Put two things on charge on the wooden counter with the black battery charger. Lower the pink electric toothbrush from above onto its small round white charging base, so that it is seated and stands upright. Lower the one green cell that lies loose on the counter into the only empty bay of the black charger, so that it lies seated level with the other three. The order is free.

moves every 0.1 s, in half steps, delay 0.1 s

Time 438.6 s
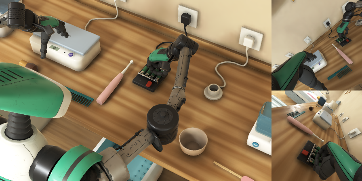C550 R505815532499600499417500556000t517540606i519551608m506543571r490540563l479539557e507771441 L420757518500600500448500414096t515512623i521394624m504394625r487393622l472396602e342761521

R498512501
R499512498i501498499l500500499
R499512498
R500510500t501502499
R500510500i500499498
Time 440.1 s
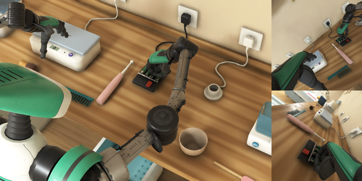C550 R505817532499600499417500556000t517540605i519551607m507544564r490543557l478542552e507772442 L420757518500600500448500414096t515512623i521394624m504394625r487393622l472396602e342761521

R496470498t500494502i500507501m500500502r500499502l501499502
R482446495498498501500t497481505i497522503m500499507r501496505l501497504
R456434490497498502500t498474503i497525502m500500508r501496507l501498507
R439442487495498503500t498480502i497523501m500500506r500499507
R445462488t500488500m500500505l500500504
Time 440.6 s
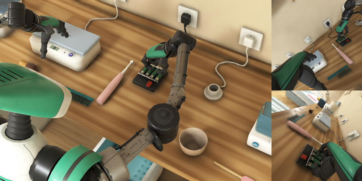C550 R501808531498600497417500556017t515525609i517569610m507544569r490539561l479539555e508769441 L420757518500600500448500414096t515512623i521394624m504394625r487393622l472396602e342760521

R463480491497498502500t500496499i499505500m500499504r500501503
R482494495
Rt500500499
Rt500501500i500499500
R500502500
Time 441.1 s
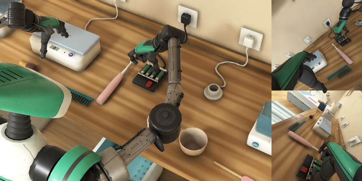C550 R493802529497600495416500555032t515514608i516580609m507544574r490540566l479539559e509767439 L420757518500600500448500414096t515512623i521394624m504394625r487393622l472396602e342761521

Ri500500501
Rt501497506i500505507m499500508r500499503l500500501
Rt502489513i501514514m498509529r500498517l502496509
Rt499480514i503522513m498536546r497520547l500505534
Rt500478509i504519507m498560541r496552553l496535548
Rt500485503i505509502m499554522r495567536l490564534
